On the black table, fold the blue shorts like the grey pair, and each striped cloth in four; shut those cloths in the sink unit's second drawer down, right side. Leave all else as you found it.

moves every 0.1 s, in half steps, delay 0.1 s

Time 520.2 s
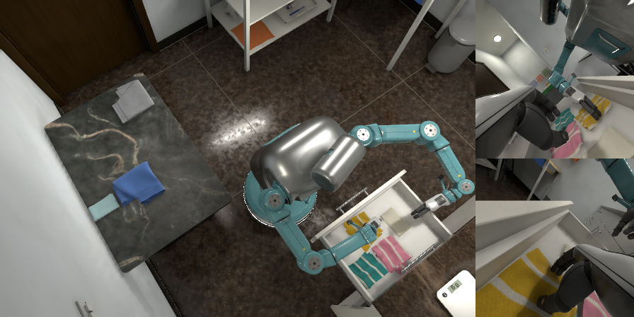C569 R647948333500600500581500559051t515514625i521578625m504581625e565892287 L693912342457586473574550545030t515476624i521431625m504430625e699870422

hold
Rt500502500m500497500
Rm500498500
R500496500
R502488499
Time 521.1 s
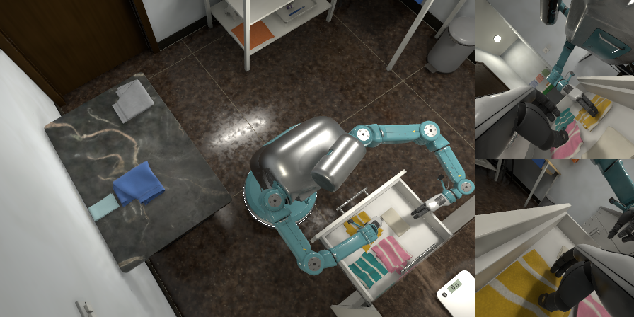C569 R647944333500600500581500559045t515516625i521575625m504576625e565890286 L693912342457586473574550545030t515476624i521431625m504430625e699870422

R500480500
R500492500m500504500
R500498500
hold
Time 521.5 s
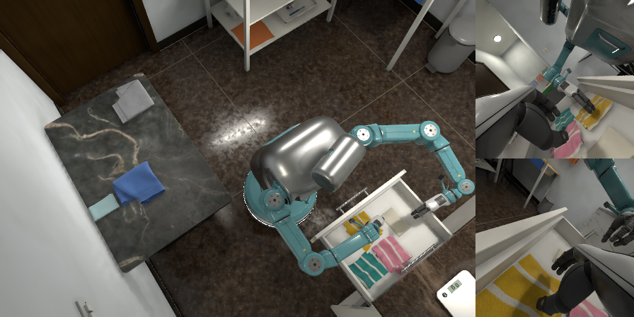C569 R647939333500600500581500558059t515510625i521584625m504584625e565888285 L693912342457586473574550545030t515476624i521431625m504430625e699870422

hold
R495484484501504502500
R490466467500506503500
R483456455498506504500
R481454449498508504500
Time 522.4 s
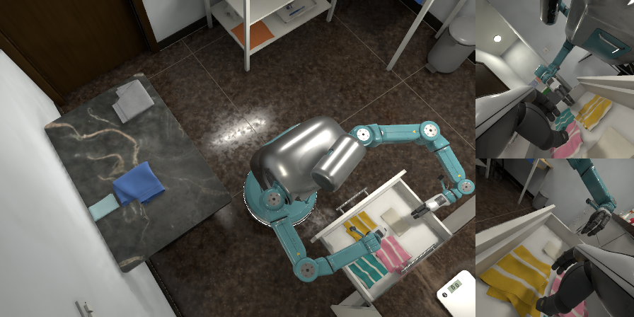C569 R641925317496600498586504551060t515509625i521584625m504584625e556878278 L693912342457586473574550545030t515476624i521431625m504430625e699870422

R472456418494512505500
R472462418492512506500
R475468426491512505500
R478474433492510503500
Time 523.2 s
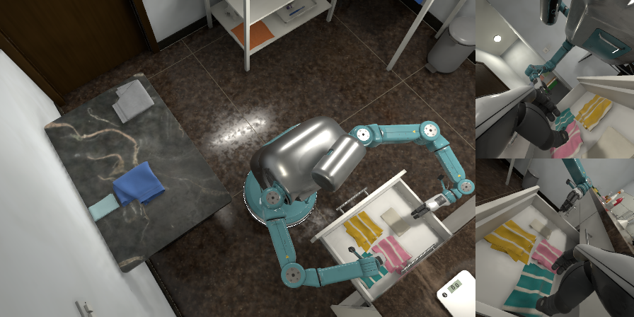C569 R630910285490599489593513535060t515509625i521584625m504584625e543868272 L693912342457586473574550545030t515476624i521431625m504430625e699870422

hold
hold
R501500502 L491500517500496500500t500497500i500502500m500502500
L480498533500492500500t500495500i500504500m500505500
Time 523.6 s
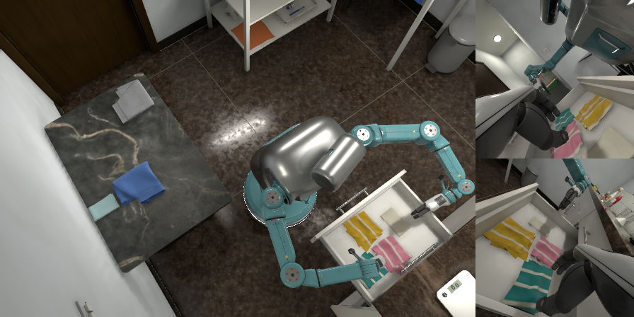C569 R630910284490599489593514535060t515509625i521584625m504584625e543867272 L693912342457586473574550545030t515476624i521431625m504430625e699870422

L475496542498488501500
L473496544498488501500t500496500i500504500m500505500
L470498549498486504500t500496500i500504500m500505500
L469498555498486504500t500496500i500504500
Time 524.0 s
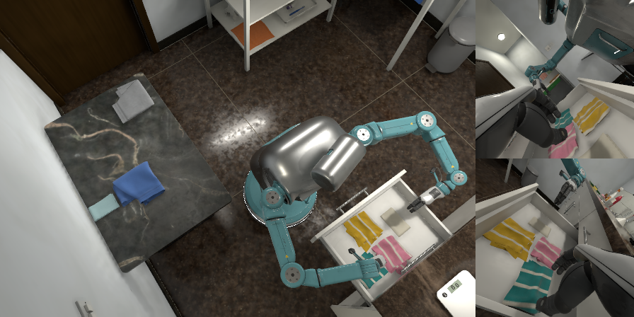C569 R630910284490599489593514535060t515509625i521584625m504584625e543867272 L688911350460586469570551551021t515471624i521435625m504435625e696869436

L466498560498484504500t500499500i500501500m500501500
L462498562498482504500t500495498i500503499m500501499
L460500569498482504500t500499500i501500500m499500500
L457502574497480502500t500496499i500502500m500502500
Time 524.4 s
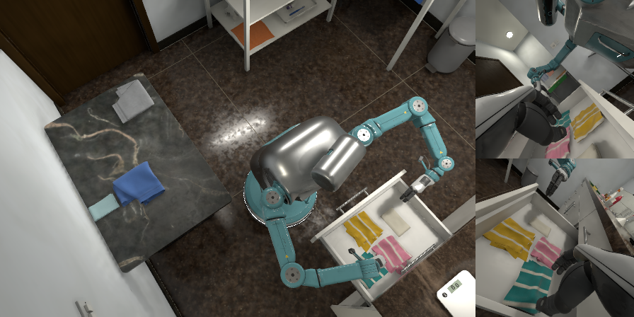C569 R630910284490599489593514535060t515509625i521584625m504584625e543867272 L681911362462585463561553558014t515467624i521438625m504439625e689867454

L451506584495478504500t500494499i500504499m500502500e414484598
L447508592494476505500t501492498i499505499m500503499e397484596
L446514590494474505500t500503501i500499500m500499500e387480586
L452520581494474505500e391486565
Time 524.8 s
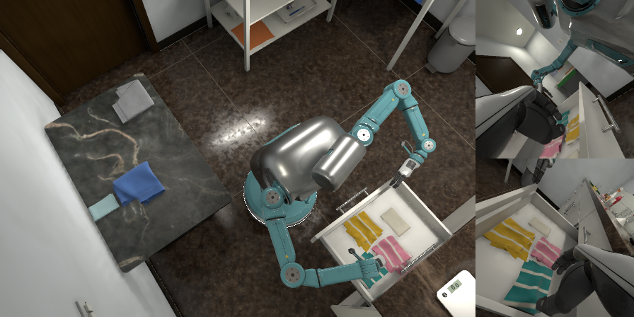C569 R630910284490599489593513535060t515509625i521584625m504584625e543867272 L671912380467582454550557566005t516461623i521442624m504441625e670863474

L467526559492474506500i500497501m500498501
L481532535492474506500i500499501
L489542519491474505500
L493552511488476504500
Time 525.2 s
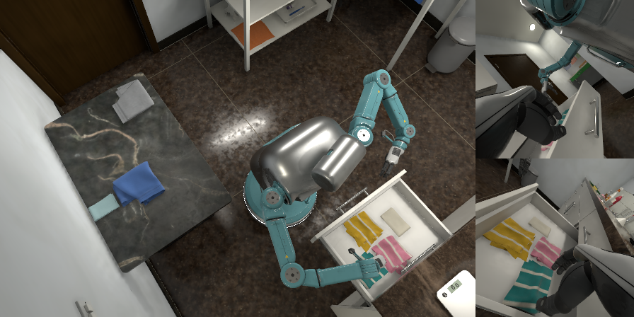C569 R630910284490599489593514535060t515509625i521584625m504584625e543867272 L663917393474578443533562571013t515467624i521439625m504439625e651861485

L498556507488478504500e472546509
L498554504491478505500e472548507
L500548500492480503500e475544504
L504542495493482501500
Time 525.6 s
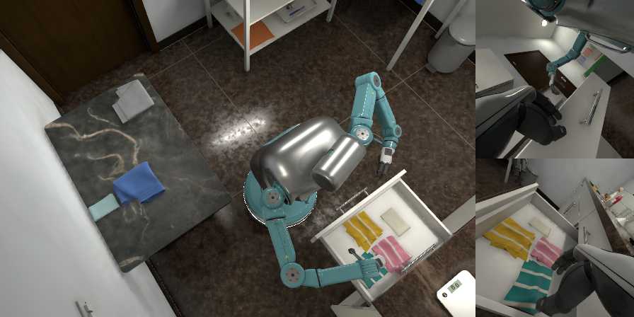C569 R630910284490599489593514535060t515509625i521584625m504584625e543867272 L663928394483572433518570570013t515467624i521439626m504439625e644870487

L509538488493484501500e480550498
L511530484493486501500e465566494
L509518488e464554495
L504506495500496500500e482524496
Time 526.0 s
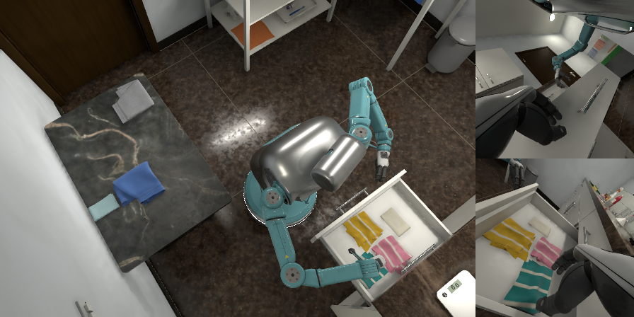C569 R630910284490599489593514535060t515509625i521584625m504584625e543867272 L664937391491567427509574567013t515467624i521439626m504439625e638882487

Le496500501
hold
hold
L502500499
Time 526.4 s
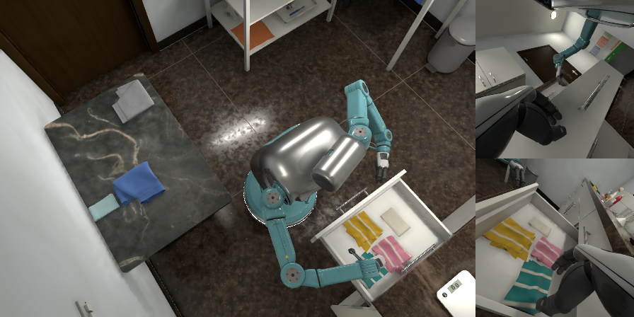C569 R630910284490599489593514535060t515509625i521584625m504584625e543867272 L665937391492567427508574567013t515467624i521439626m504439625e636885487

L504500495
L505500491
L507500489e503510498
L508500491e496518495
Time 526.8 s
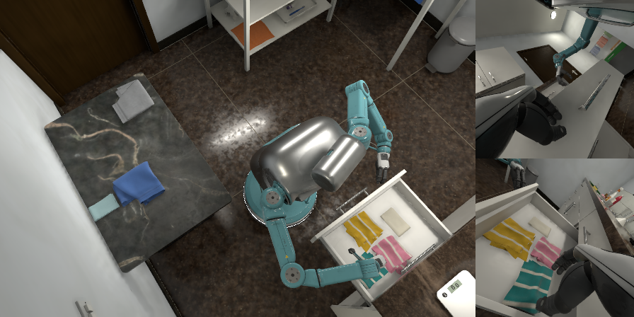C569 R630910284490599489593514535060t515509625i521584625m504584625e543867272 L666937390492567427508574567013t515467624i521439626m504439625e637885486

L508500491e498518497
L512500486e498524491
L515500481e496534488
L517502476m500498501e493542485
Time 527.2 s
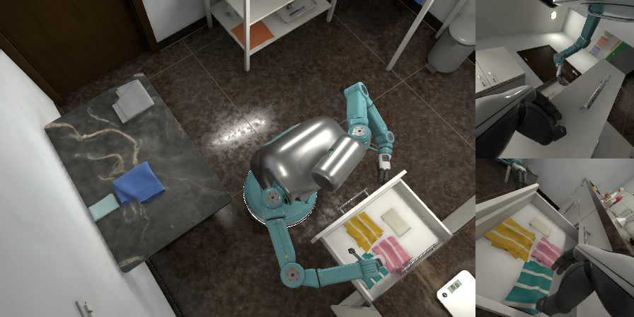C569 R630910284490599489593514535060t515509625i521584625m504584625e543867272 L667937387492567426508574567012t515467624i521439626m504441625e636889485

L519502475m500497501e494548479
L522500470e493554475
L525500468m499497501e497558470
L525498468m499496501e504552469
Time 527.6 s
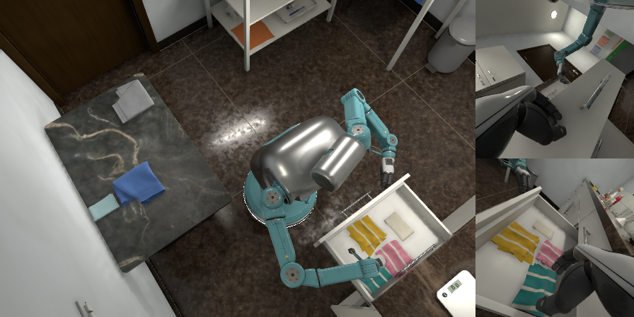C569 R630910284490599489593514535060t515509625i521584625m504584625e543867272 L671937382492567426508574567012t515467624i521439626m505441625e634900481

L518498478e505530481
Lm499496501
hold
hold
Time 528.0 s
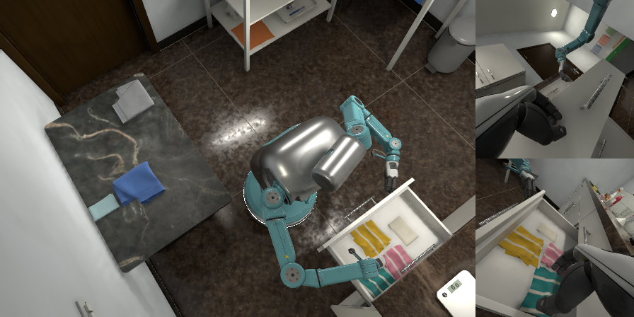C569 R630910284490599489593514535060t515509625i521584625m504584625e543867272 L674937378492567427508574567013t515467624i521439626m504439625e634907477

Lm500498501
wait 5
L500496500506504501500
L498490501512508499500m500499501e535464516
L498486501518510496500e553440522
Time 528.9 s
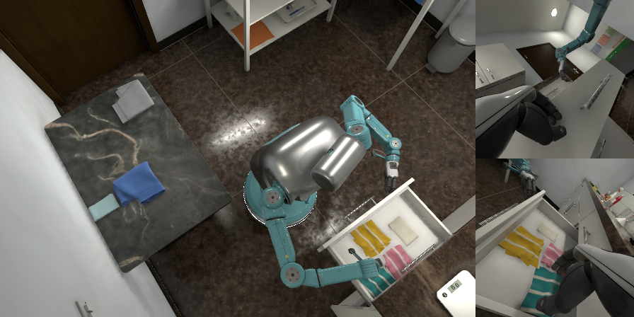C569 R630910284490599489593514535060t515509625i521584625m504584625e543867272 L674937378491568428508573568013t515467624i521439626m504438626e635906478

L497486500519510498500e559434517
L498488501517510499500m500501499e554436514
L498490501514508499500m500502499
L497494500509504498500
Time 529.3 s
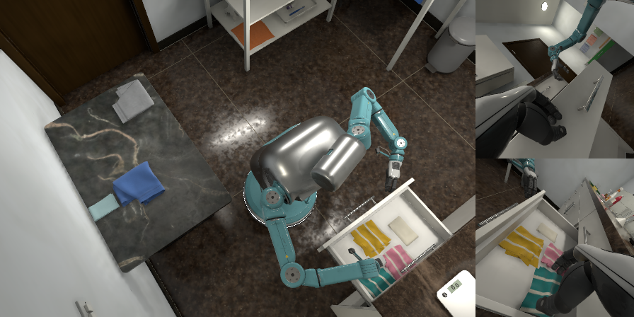C569 R630910284490599489593514535060t515509625i521584625m504584625e543867272 L674934379488577438515563576014t515467624i521439626m504438626e647892481

hold
hold
hold
hold
Le520474500
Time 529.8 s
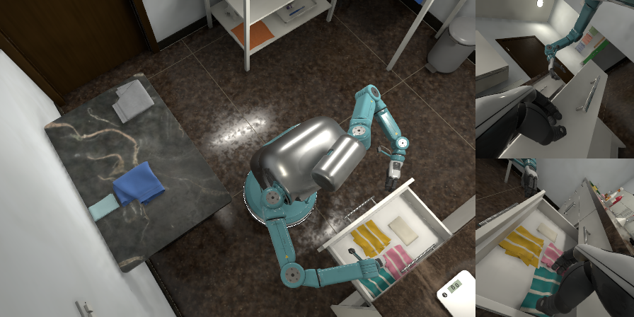C569 R630910284490599489593514535060t515509625i521584625m504584625e543867272 L673934379487580441517560578013t515467624i521439626m504439625e650889482

Le536452500
Re500498500 Le539446498
Le535450496
Le537454489
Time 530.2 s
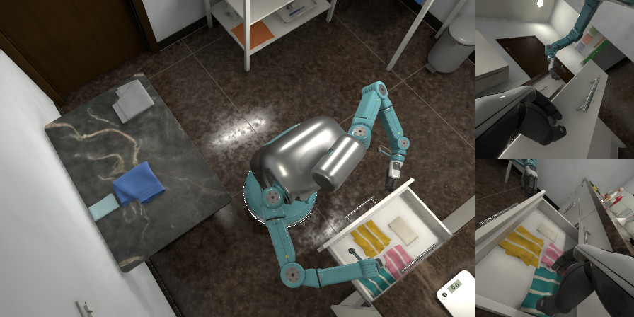C569 R630910284490599489593514535060t515509625i521584625m504584625e543867272 L673934379487580441517560578013t515467624i521439626m504439625e655881482

Le534456489
Le530458489
Le531464484
Le528468483
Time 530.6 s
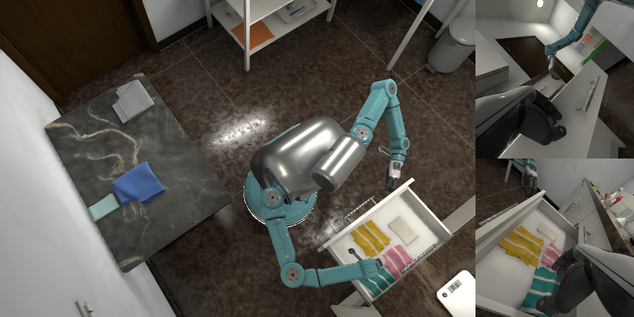C569 R630910284490599489593514535060t515509625i521584625m504584625e543867272 L673934379487580441517560578013t515467624i521439626m504439625e662871479

Le526466485
Le528466481
Le527470479
Le526472478
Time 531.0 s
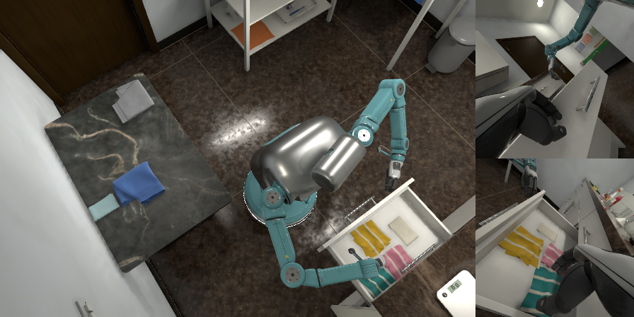C569 R630910284490599489593514535060t515509625i521584625m504584625e543867272 L673933379487580441517560578013t515467624i521439626m504439625e668864476

Le524472479
L500500500500502500500e524476476
Le523476477
Le520476480
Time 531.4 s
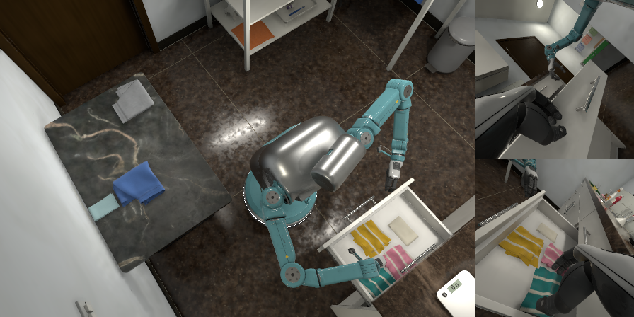C569 R630910284490599489593514535060t515509625i521584625m504584625e543867272 L673934379487580441518560578013t515467624i521439626m504439625e674858471

Le520476477
Le520478474
Le519480475
L498500501e517480476
